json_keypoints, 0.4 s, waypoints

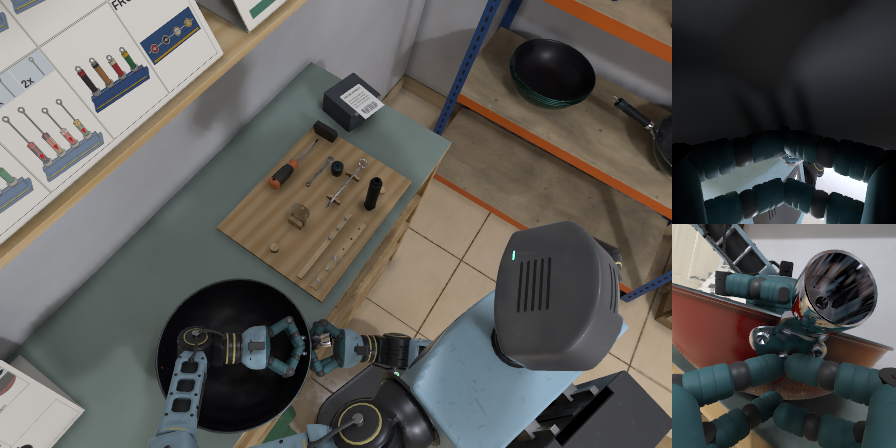R 291 189 50, 56 80 22, 75 -60 29, 0, tips 19 -7 109, 19 8 109, -19 1 108, -19 -8 121. L 278 186 88, -52 -84 -17, 83 -54 15, 0, tips 19 7 109, 19 -7 109, -19 -5 108, -19 5 108. Base. Camera 105 348 1090, 32 -34 -88, -60 -80 9
{"right": {"points": [223.8, 92.6, 24.0, 283.0, 194.8, 47.4, 298.0, 182.8, 53.1], "thumb": [18.6, -7.3, 109.0], "index": [18.6, 8.0, 109.1], "middle": [-18.6, 0.6, 107.8], "ring": [-18.6, -8.4, 120.7]}, "left": {"points": [340.0, 286.2, 108.6, 286.4, 180.2, 89.3, 269.8, 191.0, 86.2], "thumb": [18.6, 6.9, 108.8], "index": [18.6, -6.9, 108.8], "middle": [-18.6, -5.2, 107.7], "ring": [-18.6, 5.4, 107.7]}, "base": [0.0, 0.0, 0.000]}

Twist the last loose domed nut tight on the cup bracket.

{"right": {"points": [224.2, 92.9, 24.5, 283.5, 195.1, 47.7, 298.5, 183.1, 53.5], "thumb": [18.6, -4.6, 107.3], "index": [18.6, 4.9, 107.1], "middle": [-18.6, 0.0, 107.4], "ring": [-18.6, -5.8, 119.4]}, "left": {"points": [343.5, 285.1, 102.3, 268.7, 192.3, 84.9, 265.3, 200.6, 67.0], "thumb": [18.6, -3.1, 100.9], "index": [18.6, 7.1, 95.8], "middle": [-18.6, 6.9, 96.7], "ring": [-18.6, -6.7, 96.7]}, "base": [0.0, -0.1, 0.000]}
